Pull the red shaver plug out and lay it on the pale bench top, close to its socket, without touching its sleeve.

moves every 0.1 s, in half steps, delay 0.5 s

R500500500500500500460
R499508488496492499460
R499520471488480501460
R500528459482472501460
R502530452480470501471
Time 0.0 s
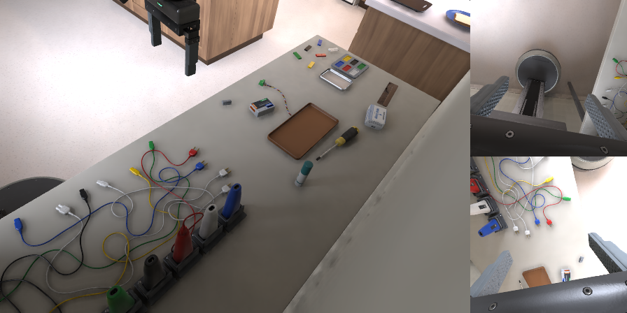C550 R480598393500600500434500575110e436519347 L398576466500600500566500425110e327501482

R501530454480470501500
R501530454481468499500
R500530452481468499500
R500528452479468499500
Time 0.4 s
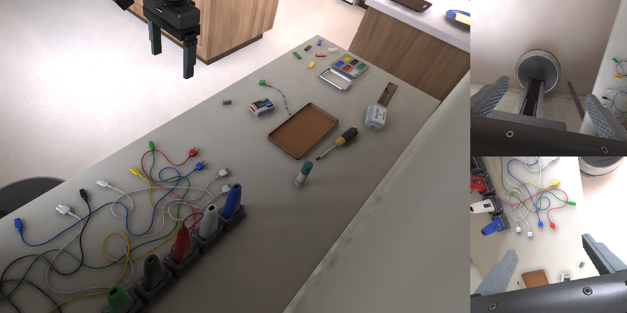C550 R480602388500600493426505567079e436519348 L398576466500600500566500425110e327501482

R501528454480470501500
R503528456480470501500
R503530456482470501500
R502530454481470499500
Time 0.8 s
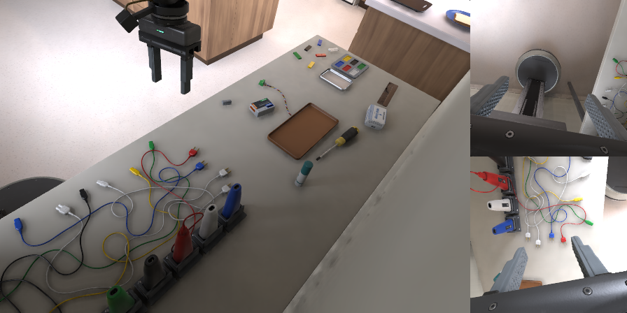C550 R480608378504598480413513547064e437519350 L398576466500600500566500425110e327501482

R502528454481468499500
R503528456479468499500
R503528456480470501500
R503528456480470501500
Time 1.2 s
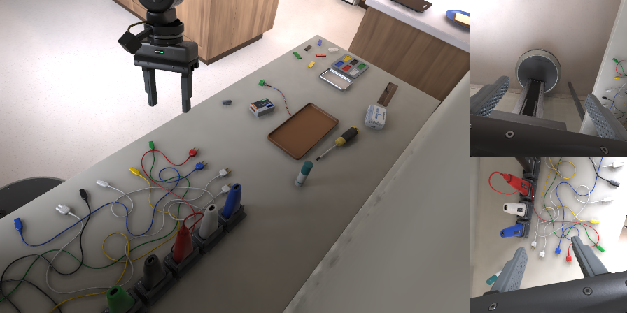C550 R481614369509594467405517525064e438520351 L398576466500600500566500425110e327501482

R503528456479470499500
R503530456481468499500
R503528456482468501500
R503528458482468501500
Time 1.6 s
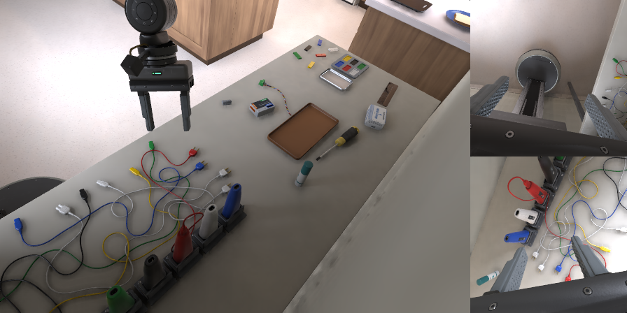C550 R482620360517589457402519500064e440522351 L398576466500600500566500425110e327501482

R503528458479470499500
R503530458479470499500
R503528458479470499500
R503528458482468501500
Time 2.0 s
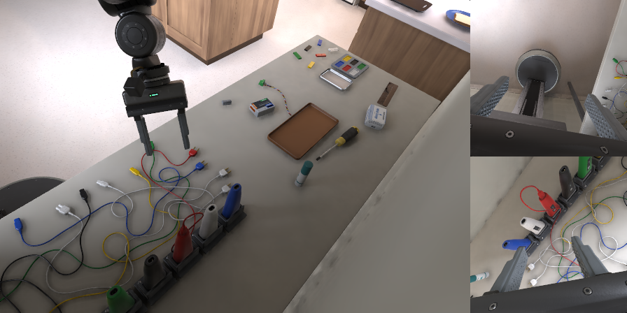C550 R483626351528583451405518476064e442525349 L398576466500600500566500425110e327501482

R503528458482468501500
R503528458481470499500
R503528458479470499500
R504528460479468499500
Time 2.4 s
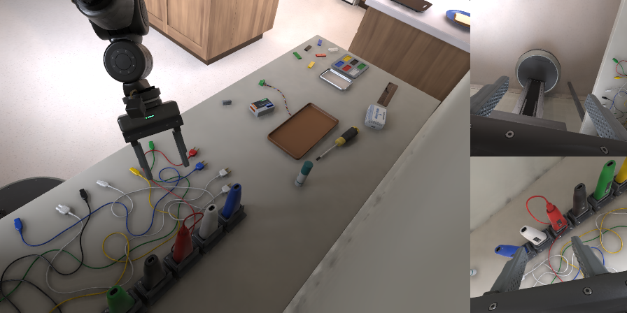C550 R483632342539575446412512454064e446529348 L398576466500600500566500425110e327501482

R503520470485476500500
R500510485
hold
hold
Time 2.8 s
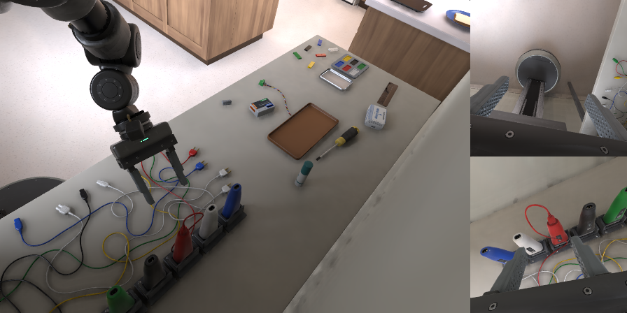C550 R484638333551568447425505434064e449537344 L398576466500600500566500425110e327501482

L499500502
hold
R500500500500500500462
R506504492498500499500e506500515
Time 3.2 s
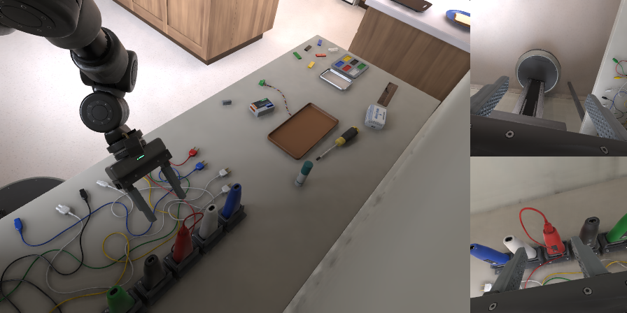C550 R485641329556564448432500427064e451541340 L398576466500600500566500425110e327501482

R516508483495500495500e513502528
R523512477492500492500e520512528
R523512477492500492500e519522518
R521512478492500492500e520524511
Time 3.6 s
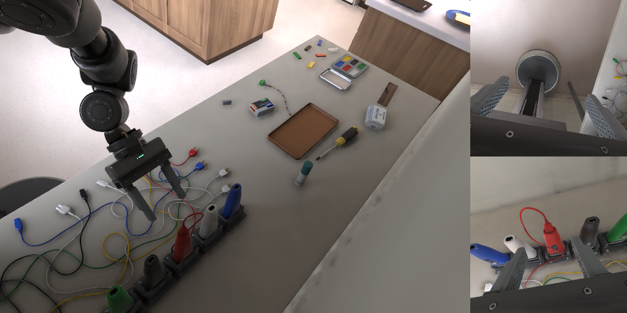C550 R485641329556564448432500427064e451541340 L398576466500600500566500425110e327501482

R519510478494500491500e518526512
R516510483494500493500
R513508486494500493500
R510506489
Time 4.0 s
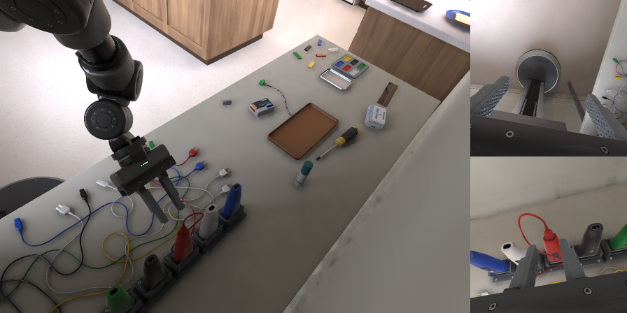C550 R489643325559559445432500427026e454543345 L398577466500600500566500425110e327501482

R508504492
R505502495
hold
hold
